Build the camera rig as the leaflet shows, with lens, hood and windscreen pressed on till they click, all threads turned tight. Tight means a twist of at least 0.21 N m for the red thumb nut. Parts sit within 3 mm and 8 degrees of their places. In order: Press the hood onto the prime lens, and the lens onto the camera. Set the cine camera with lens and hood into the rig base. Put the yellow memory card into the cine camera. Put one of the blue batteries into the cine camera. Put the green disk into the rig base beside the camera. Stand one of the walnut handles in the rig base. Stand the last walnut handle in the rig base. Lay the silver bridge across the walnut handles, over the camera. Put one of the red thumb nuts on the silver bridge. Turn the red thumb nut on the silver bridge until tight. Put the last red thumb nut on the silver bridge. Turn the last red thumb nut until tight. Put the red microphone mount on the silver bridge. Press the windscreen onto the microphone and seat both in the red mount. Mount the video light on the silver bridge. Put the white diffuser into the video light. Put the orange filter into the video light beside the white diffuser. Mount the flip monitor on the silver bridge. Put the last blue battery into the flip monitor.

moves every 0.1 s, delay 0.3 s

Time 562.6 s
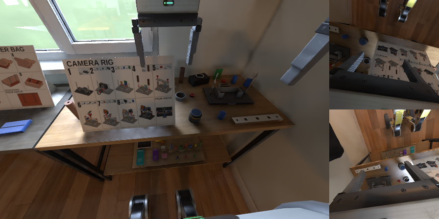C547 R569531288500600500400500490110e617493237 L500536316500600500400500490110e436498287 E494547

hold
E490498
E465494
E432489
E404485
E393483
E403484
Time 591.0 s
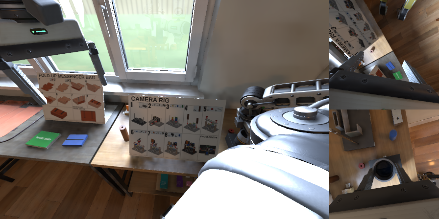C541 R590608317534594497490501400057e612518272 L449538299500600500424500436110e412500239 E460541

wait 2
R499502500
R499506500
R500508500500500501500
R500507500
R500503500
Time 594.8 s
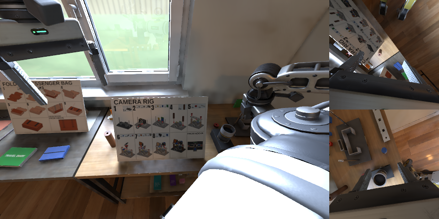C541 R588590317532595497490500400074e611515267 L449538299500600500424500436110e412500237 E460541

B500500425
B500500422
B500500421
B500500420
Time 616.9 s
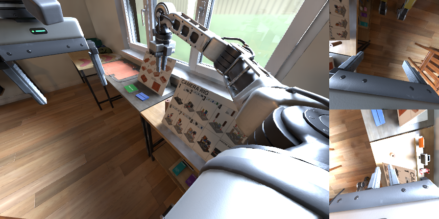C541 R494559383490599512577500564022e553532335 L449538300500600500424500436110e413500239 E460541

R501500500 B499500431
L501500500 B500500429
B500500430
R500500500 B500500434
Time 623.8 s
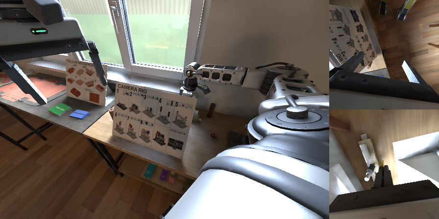C541 R533605365500600501465501406003e588541319 L449538300500600500424500436110e412500240 E460541

R505498502
hold
hold
B500500499
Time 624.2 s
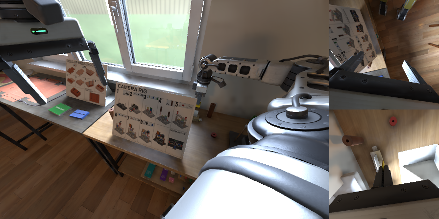C541 R546599366500600500465500406003e594536313 L449538300500600500424500436110e412500240 E460541

B500500490
B500500474
R501500500 B500500457
R502500499500501500500 L502500501 B500500445
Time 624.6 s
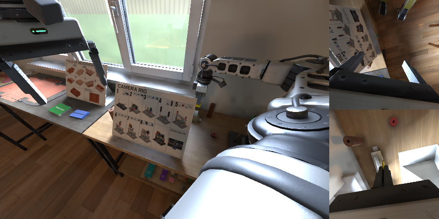C541 R546599366500600500465500406003e594536313 L449538300500600500424500436110e412500239 E460541

B500500440
R501500500 B500500442
B500500451
B500500466
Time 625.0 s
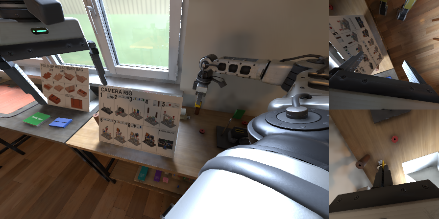C541 R546599366500600500464500407003e592536315 L449538300500600500424500436110e412500237 E460541

R499500500 B500500484
R497500500 L498500499
hold
hold
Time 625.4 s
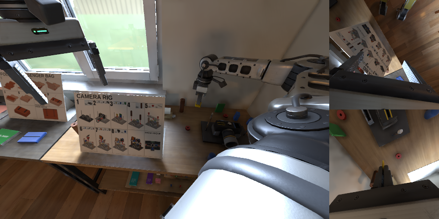C541 R546599366500600500464500407003e594536313 L449538300500600500424500436110e412500239 E460541

hold
R510501499
R522503498500498500500
R535506495500496500500
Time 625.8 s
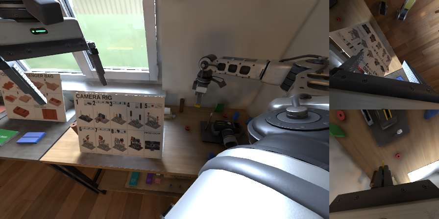C541 R546599366500600500464500407003e594536313 L449538300500600500424500436110e412500239 E460541

R545507492500494500500
R548508487500492500500
R545510480500491500500
R532511468500491500500
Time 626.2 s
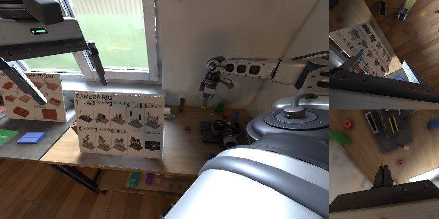C541 R557601365500600500468500405003e598532309 L449538300500600500424500436110e412500239 E460541

R518510460500492500500e512480470
R507507464500495500500e509488476
R501505474e505491484
R500503486
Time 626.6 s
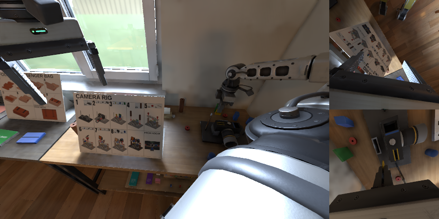C541 R574605353500600500481500402003e605522296 L449538300500600500424500436110e412500239 E460541

hold
R500500500
hold
hold
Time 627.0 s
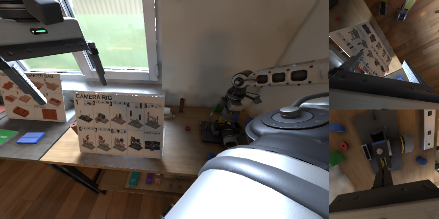C541 R575607344500600501484501401003e607518289 L449538300500600500424500436110e412500239 E460541

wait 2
R500503500
R499506501499500499500
R500507501
R500506500
R500506500
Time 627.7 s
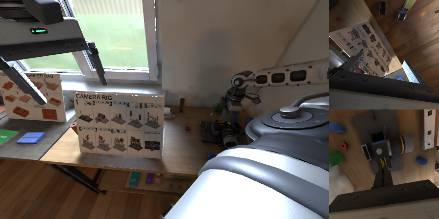C541 R575608344500600500484500401003e607518289 L449538300500600500424500436110e412500239 E460541

R500505500
R500503500
hold
R500502500
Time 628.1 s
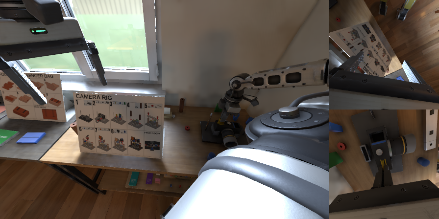C541 R575610344501600499484499401003e607519291 L449538300500600500424500436110e412500240 E460541

hold
R500503500
R500508500
R500512500
R500513500
R500513500
R500510500
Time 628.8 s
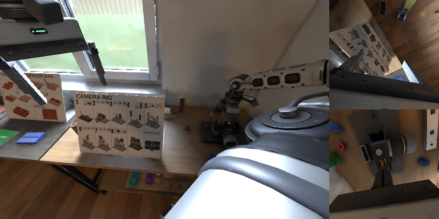C541 R575612344501600500484500401003e606519292 L449538300500600500424500436110e412500240 E460541

hold
hold
R500504500500500500513
hold
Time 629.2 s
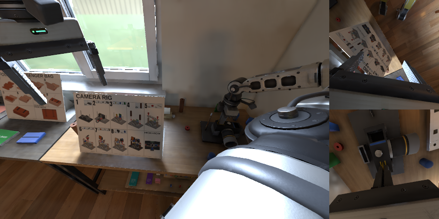C541 R575615344501600500484500401003e606520293 L449538300500600500424500436110e412500240 E460541

R500504500
hold
hold
hold
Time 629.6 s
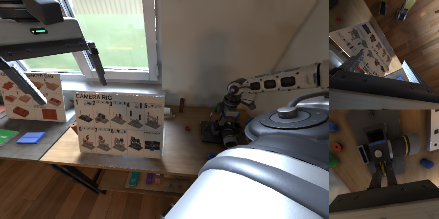C541 R575616344501600499484500401016e606520293 L449538299500600500424500436110e412500239 E460541

R501498500
R501489500
R505480502500499500505
R522478507502492499500
R541482513503483498511e506494482
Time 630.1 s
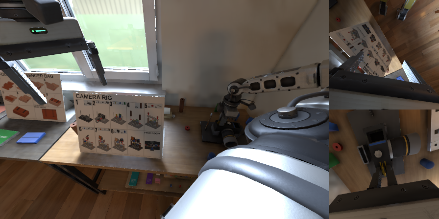C541 R575615344501600500484500401016e606520293 L449538300500600500424500436110e412500239 E460541

R553489516504474497500e506499484
R556496517505467495510
R556499517505464494500
R555499516505463492510
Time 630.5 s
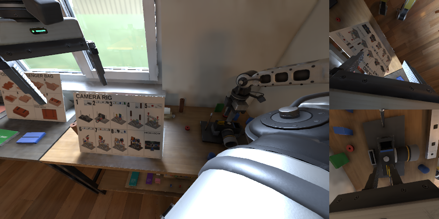C541 R585607347502600502496502400031e608517287 L449538300500600500424500436110e412500240 E460541

R556500515504463491500
R555502514504464491500e503512500
R549514511503467491500e503518502
R540526507502472491500
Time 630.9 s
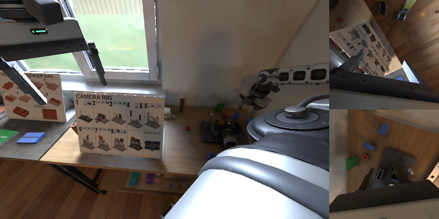C541 R609606354507599512547507412051e609518284 L449538300500600500424500436110e412500239 E460541

R524530504502483494500
R508527502501493497500
R501516501
hold
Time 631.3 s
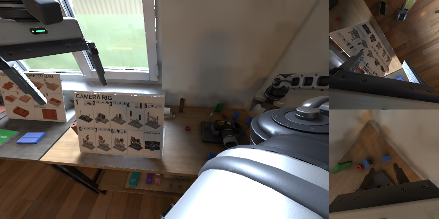C541 R631612359512597521583502445051e610525285 L449538300500600500424500436110e412500239 E460541

hold
hold
hold
hold
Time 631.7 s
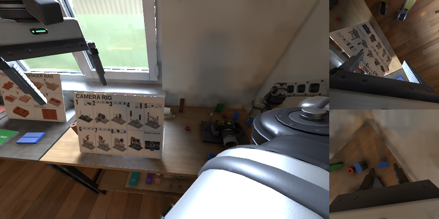C541 R633619360513597522587500450051e609528288 L449538300500600500424500436110e412500239 E460541

hold
R499507501
R499513502
R500516504
R502517504501501500500
R501515503
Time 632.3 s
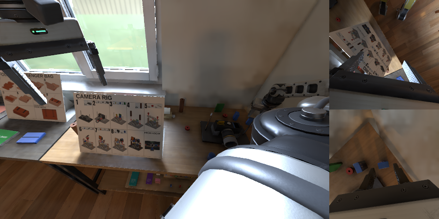C541 R633620360513597522587500450051e609529289 L449538300500600500424500436110e412500240 E460541

R501511502
R501505502
hold
hold
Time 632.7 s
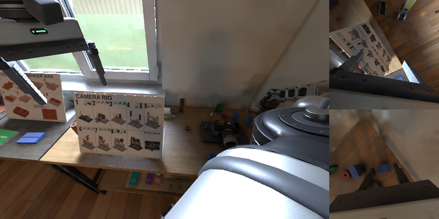C541 R634628361513597523586500449051e607532293 L449538300500600500424500436110e412500239 E460541

R500500499500500500478
hold
hold
hold
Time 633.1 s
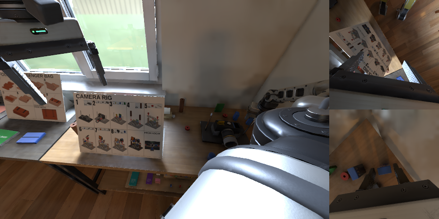C541 R634628362513597523586500449051e607533294 L449538300500600500424500436110e412500239 E460541

hold
R500500500500500500495
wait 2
R500488500
R500473500499501500500e505490486
R498458498499508501500e507486482
R494447496499517502500
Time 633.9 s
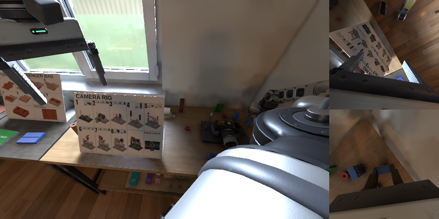C541 R634628361513597523586501449033e607533294 L449538300500600500424500436110e412500239 E460541

R487444493498526502500
R477448489498532502500
R464461484498536501500e498475488
R454475478498538500500e497480492
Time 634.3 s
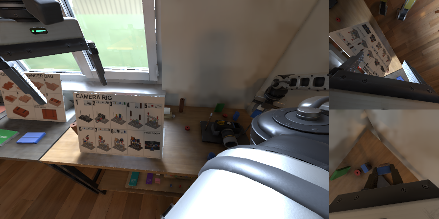C541 R632611361514597520579501438033e609526287 L449538300500600500424500436110e412500239 E460541

R448488476499537499500e496484497
R446499474500536498500e495489503
R451510472500533498500e496494506
R461519473500528498500
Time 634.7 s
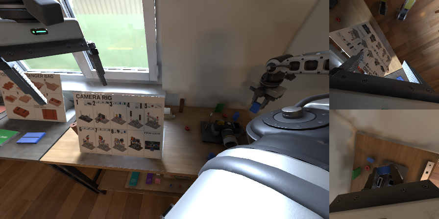C541 R618593354521597508537500407033e609514282 L449538300500600500424500436110e412500240 E460541

R477526483500517499500
R491528493
R498518498500501501500
hold
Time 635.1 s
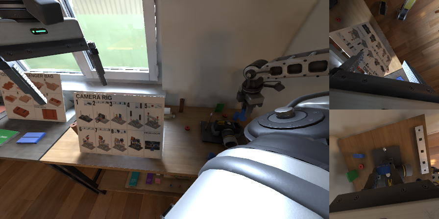C541 R596597342527596497486500401033e607511284 L449538300500600500424500436110e412500240 E460541

R500500500
hold
hold
hold
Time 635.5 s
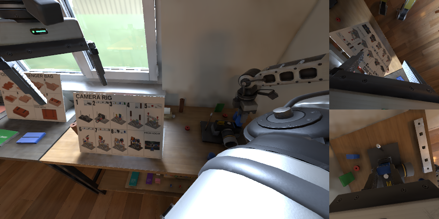C541 R595604341526596496484500401033e606513287 L449538300500600500424500436110e412500240 E460541

hold
R500503500
R500506500500501501500
R500507500
R500506500500500500500
R500506500
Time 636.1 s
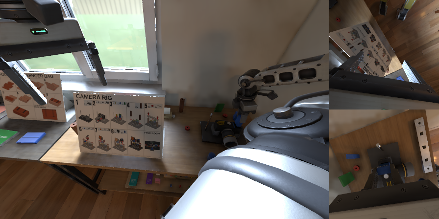C541 R595605341526596496484500401033e606513287 L449538300500600500424500436110e412500239 E460541

R500506500
hold
hold
hold
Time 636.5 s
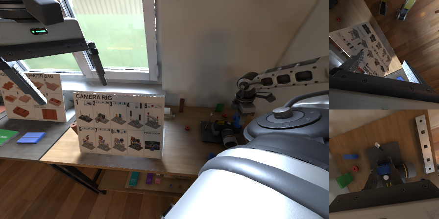C541 R595607341526597496483500401033e606514289 L449538300500600500424500436110e412500239 E460541

hold
R500505500
R500511500
R500514500
R500513500
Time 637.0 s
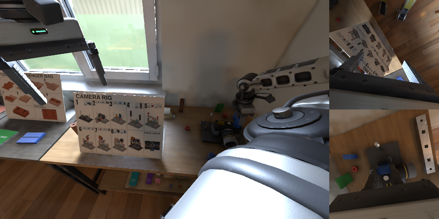C541 R595608341526597496483500401033e606514289 L449538300500600500424500436110e412500239 E460541

R500511500
R500508500
R500504500
hold
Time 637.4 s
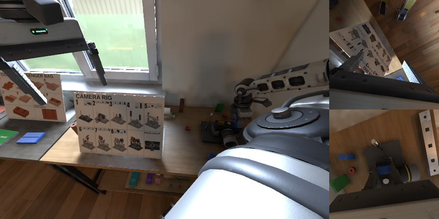C541 R596614341526597496483500401033e605516291 L449538300500600500424500436110e412500239 E460541

hold
R500502500499500501513
hold
R500502500500500500500
hold
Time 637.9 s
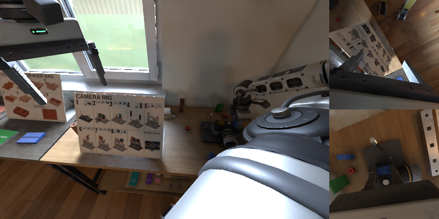C541 R596615341526597496483500401033e605517293 L449538300500600500424500436110e412500240 E460541

hold
hold
R500499500
R498490501
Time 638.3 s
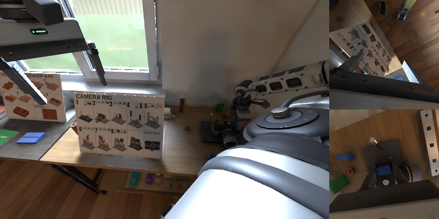C541 R595616341525597495483500401046e605517293 L449538300500600500424500436110e412500240 E460541

R495480503500498500500
R493478512497488500500e501501498
R494482521494477499497e499508507
R496489524491469499500e497511513
R497494523490464498500
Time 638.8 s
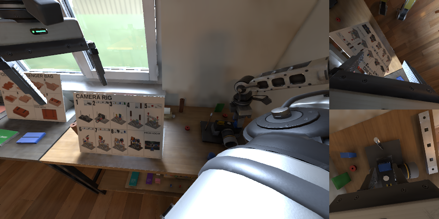C541 R594611341525597496485500401046e605515291 L449538300500600500424500436110e412500239 E460541

R498497521490462498500
R498498519489462498496
R499499518488463498500
R499499518487463498500
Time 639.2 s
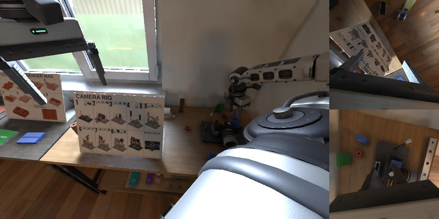C541 R592606351529596496528487405043e604519296 L449538300500600500424500436110e412500239 E460541

R499499518487462498500
R499500517487463498496
R499500516487463498500
R499500516486463498500
